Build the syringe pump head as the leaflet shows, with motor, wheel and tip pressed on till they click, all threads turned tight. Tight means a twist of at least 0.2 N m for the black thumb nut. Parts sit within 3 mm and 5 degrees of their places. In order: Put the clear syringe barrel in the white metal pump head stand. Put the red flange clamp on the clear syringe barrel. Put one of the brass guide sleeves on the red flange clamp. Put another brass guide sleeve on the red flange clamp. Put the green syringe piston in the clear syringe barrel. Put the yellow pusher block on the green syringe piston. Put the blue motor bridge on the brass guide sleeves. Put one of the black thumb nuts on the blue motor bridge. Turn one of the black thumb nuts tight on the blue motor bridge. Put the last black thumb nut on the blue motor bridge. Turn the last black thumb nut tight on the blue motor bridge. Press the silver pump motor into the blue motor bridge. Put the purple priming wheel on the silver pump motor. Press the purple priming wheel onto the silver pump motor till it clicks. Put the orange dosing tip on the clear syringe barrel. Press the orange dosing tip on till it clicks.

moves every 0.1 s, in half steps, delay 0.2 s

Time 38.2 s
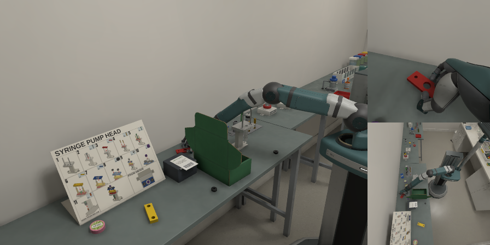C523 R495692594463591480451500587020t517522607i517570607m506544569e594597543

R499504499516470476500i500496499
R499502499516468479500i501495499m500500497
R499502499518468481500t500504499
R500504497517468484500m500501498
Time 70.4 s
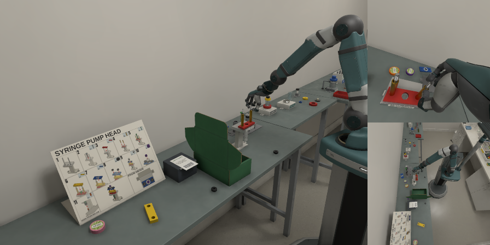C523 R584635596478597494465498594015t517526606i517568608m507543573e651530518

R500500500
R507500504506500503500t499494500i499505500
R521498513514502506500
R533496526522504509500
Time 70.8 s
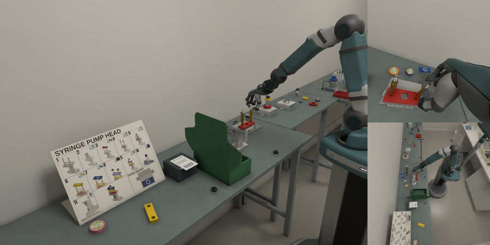C523 R584634596478597495465497594016t517526606i517569608m507544574e651530518

R538500541532504511500
R533508562536504510500
R523520583535504508500
R513528598531504504500
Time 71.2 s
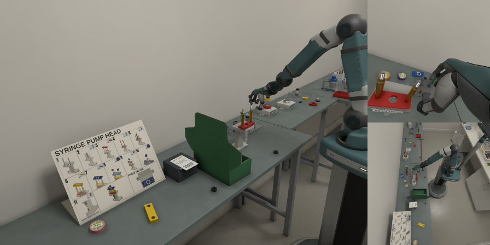C523 R590634604471595513468478592024t516520606i516573608m507544574e652530520

R505534605524504499500
R498536606514502495500
R491540607505502490500
R487542609496500484500
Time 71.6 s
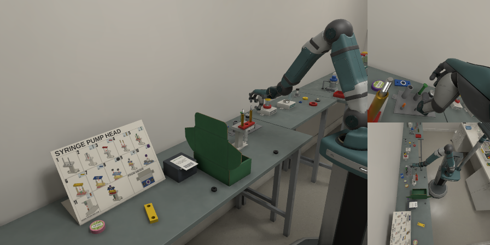C523 R592640624470590532471460587024t516520606i516573608m507544574e645538537

R484546606486498480500
R483546596478496477500
R485546583472496477500
R488544566470494476500
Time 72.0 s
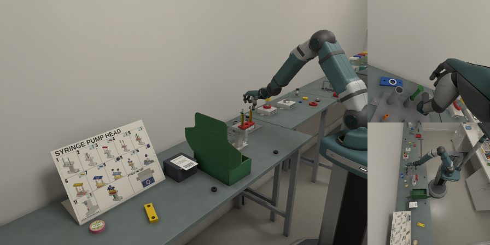C523 R589649646481595526466468588024t516520606i516573608m507544574e640550552

R490542551468494478500
R492542532475494482500
R497544514485496490500
R500542503
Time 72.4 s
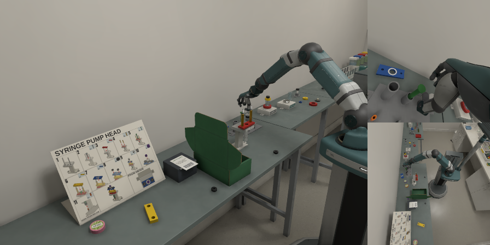C523 R587659658497600505459494591024t516520606i516573608m507544574e635564563

R500534500499500499500
R500522500
hold
hold
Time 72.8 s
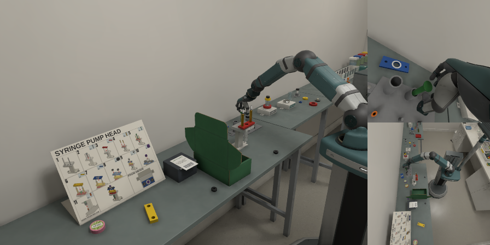C523 R587667659500600500458500591024t516520606i516573608m507544574e634569566

hold
hold
Rt501504500i501495500
hold
Rt501505500i501495500
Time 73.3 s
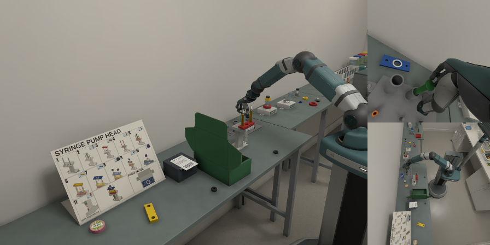C523 R587667659500600500458500591024t516520606i516573608m507544574e634569566

Ri500495500
Ri500495500
Rt500502500i500495500
Rt500503500i501495500
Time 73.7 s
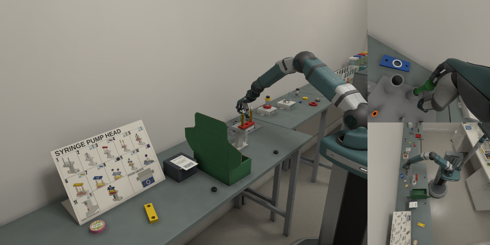C523 R587667659500600500458500591015t517525606i517566608m507544574e634569566

Rt500503500i500495500
Rt501504500i501495500
Rt501504500i501495500
Rt500501500i500499500
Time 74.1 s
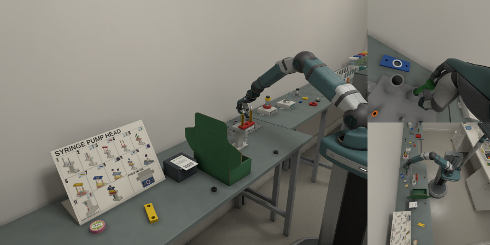C523 R587667659500600500458500591009t517529606i518560608m507544574e634569566

Rt500501498i500498498
Rt500504497i501496497m500500497
Rt500506497i501494496
R500496500m500500497
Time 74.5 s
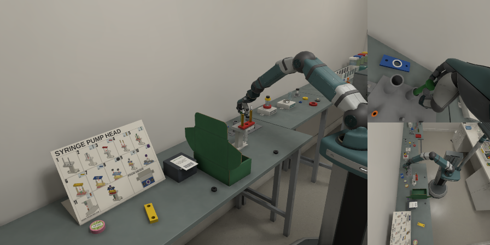C523 R587667659500600500458500591006t518530606i518558607m507544574e634569566

R500480500t500506498i501493497m500500497
R500458500m500500497
R501440499i501492497m500500497
R499430496m500500497
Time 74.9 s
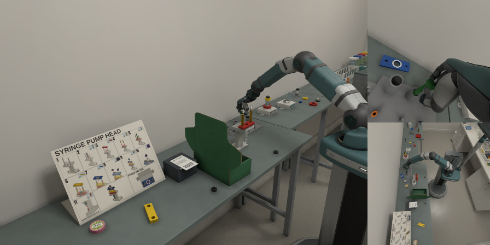C523 R587665659500600500458500591003t518533606i518558607m507544569e635567565

R496424481500500500500
R491424464500498503500m500500497
R486428439503496503500
R481434419501494504500
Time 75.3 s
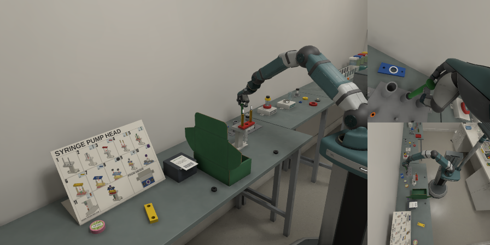C523 R586650657500600500457500590003t518533606i518558608m507544566e637558559

R477440406500492503500m500501498
R476446402500492503500
R476450399500490503500
R476452396499488501500
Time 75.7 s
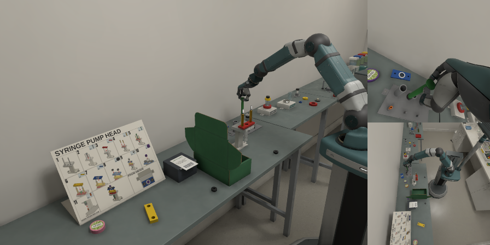C523 R582637640497600502453497588003t518533606i518558608m507545563e640544544

R475456395499488501500
R478460395499486501500
R479464393500484500500
R481466392499484499500
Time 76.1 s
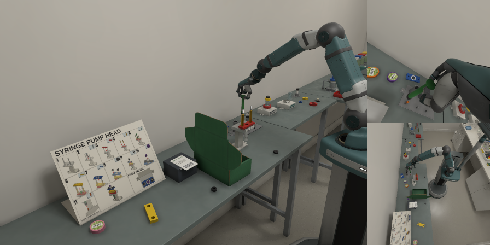C523 R578627618495600502447496584004t518533606i518558608m507545563e644534528

R489476398497484497500
R499490408497484494500
R503510434496486493500
R504526461496492493500
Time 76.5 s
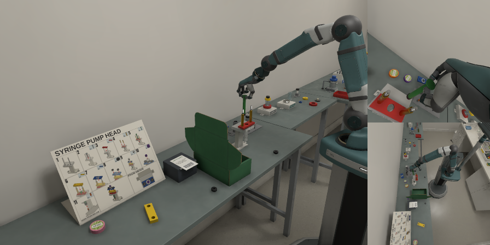C523 R577621597496600502437496578004t518533606i518558608m507545563e651529515

R501530483
R500526494499498499500
R499514499
hold
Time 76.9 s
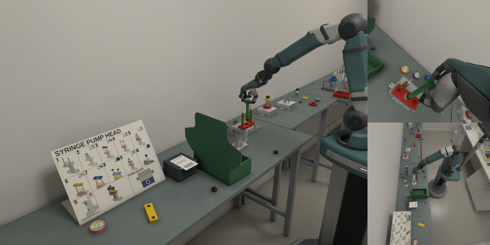C523 R578626590500600500433500574004t518533606i518558608m507545563e651529515

Rt500504497i502491495
hold
hold
R501504501503502506500
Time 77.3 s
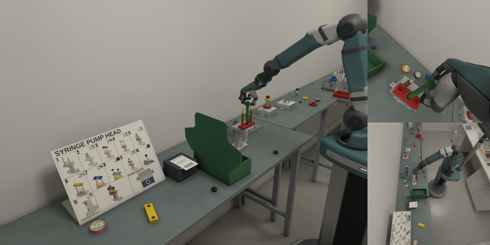C523 R578627590500600500433500574004t518533606i518558608m507545563e651529515

R503508503505504509500
R503506503504504507500
hold
hold
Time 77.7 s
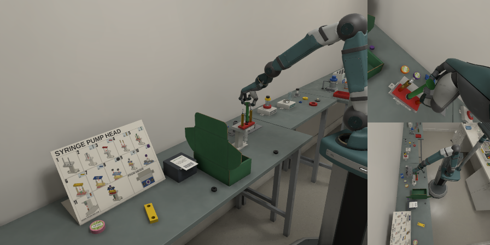C523 R578628590496600502434496575004t518533606i519558608m507545563e651529515

hold
R500502497
R500504497501498501500
R500506500
R500508500
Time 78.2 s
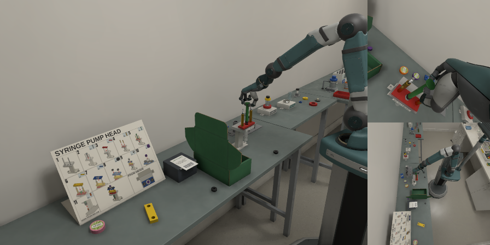C523 R578628590496600503435495576004t518533606i519558608m507545563e651529515

R500510500500500500500
R500510500
R500510500
R500508500
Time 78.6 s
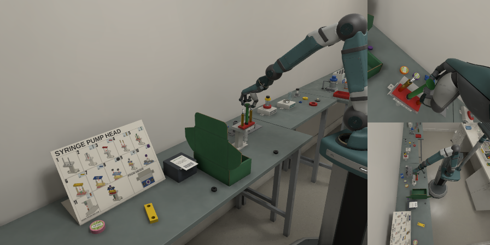C523 R578630590495600503434495575004t518533606i519558608m507545563e650529515

hold
R500502500
hold
hold
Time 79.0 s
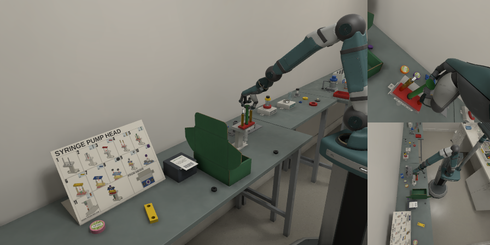C523 R578632590495600503434494575004t518533606i519558608m507545563e650529516

R500522500
R500544500
R500560500
R500562500
R500560500
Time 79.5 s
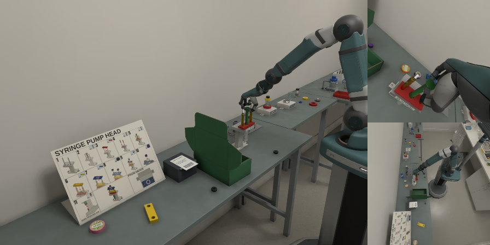C523 R578638590495600503434495575004t518533606i519558608m507545563e647531520

R500556500
R500546500
R500534500
R500518500
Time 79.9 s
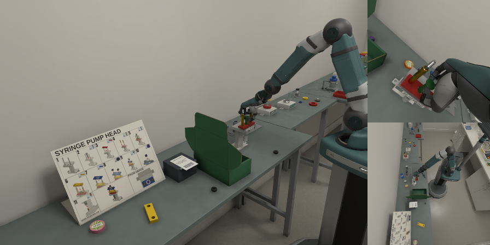C523 R578650590496600503434495575004t518533606i519558608m507545563e641534526

hold
hold
hold
Rt500502499i501496498
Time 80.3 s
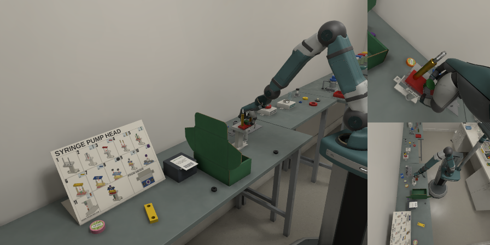C523 R578653590495600503434494575004t518533606i519558608m507545563e640535527

Rt500500499i500499500
Rt500498500i500502500
Rt500495500i500504500
Rt499490500i499512499m500499503
Rt499487500i498514499m500499506
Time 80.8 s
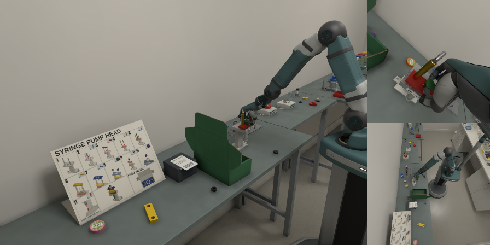C523 R578653590495600503434494575007t518531606i519560608m507545563e640535527

Rt499493500i498510499
Ri499504500m499500506
Rt500501500m499500506
Rt500501500
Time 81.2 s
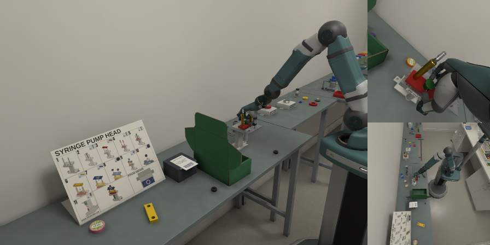C523 R578653590495600503434494575023t517520607i517573607m507544569e640535527

R500490500
R500472500
R500466500
R501480499
